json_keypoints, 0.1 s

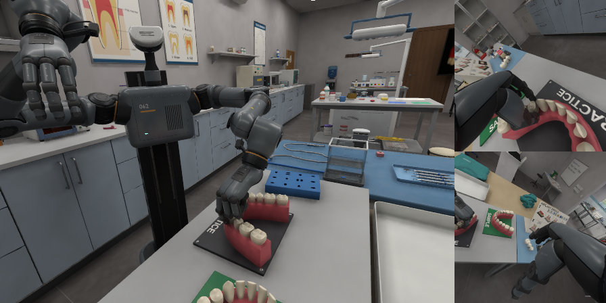R 547 -260 365, 0 0 -100, 100 0 0, 96, tips 17 -13 122, 29 106 123, 6 107 125, -18 107 121. L 662 20 75, 0 -1 -100, -23 97 -1, 12, tips 16 -26 123, 25 -63 125, 6 -45 63, -13 -42 56. Base. Camera 1055 -202 410, -83 45 -33, 49 87 -5
{"right": {"points": [547.2, -260.4, 485.5, 489.2, -260.3, 365.5, 605.2, -260.4, 365.4], "thumb": [16.8, -12.7, 121.9], "index": [29.1, 106.0, 123.5], "middle": [5.6, 107.0, 124.6], "ring": [-18.0, 106.8, 121.1]}, "left": {"points": [662.3, 20.6, 195.4, 658.7, 35.2, 75.3, 666.2, 4.4, 75.5], "thumb": [15.9, -25.7, 123.2], "index": [24.9, -62.7, 124.8], "middle": [5.6, -45.2, 62.9], "ring": [-13.5, -42.1, 56.5]}, "base": [0.0, 0.0, 0.000]}

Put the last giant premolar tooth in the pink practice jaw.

{"right": {"points": [547.5, -260.3, 485.3, 489.5, -260.3, 365.3, 605.5, -260.3, 365.3]}, "left": {"points": [662.5, 20.6, 199.2, 658.6, 36.5, 79.1, 666.6, 3.0, 79.3], "thumb": [16.0, -24.3, 123.1], "index": [24.9, -64.2, 124.7], "middle": [5.6, -45.2, 62.8], "ring": [-13.5, -42.2, 56.2]}}
